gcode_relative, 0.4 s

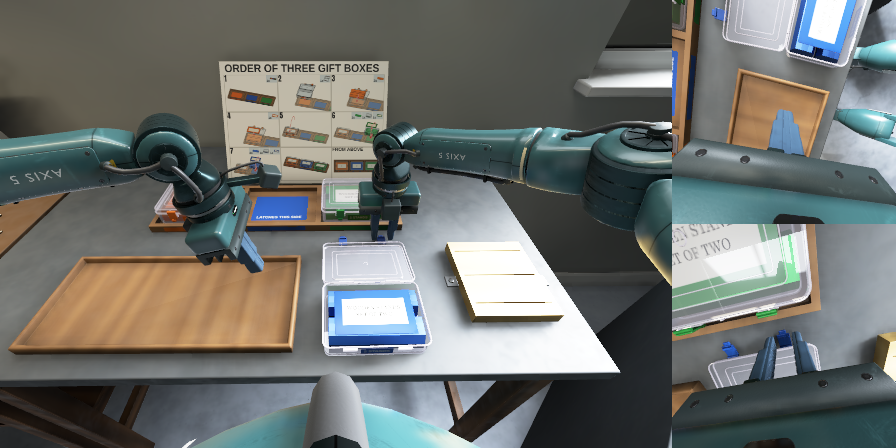R 568 -100 24, 0 0 -100, 2 -100 0, 24. L 412 127 113, 2 -27 -96, -100 -3 -1, 0. Base. Head 0 43. Camera 112 0 476, 73 0 -68, 0 -100 0

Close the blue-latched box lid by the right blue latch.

T1 G91 G1 X0.2 Y-0.3 Z-7.9
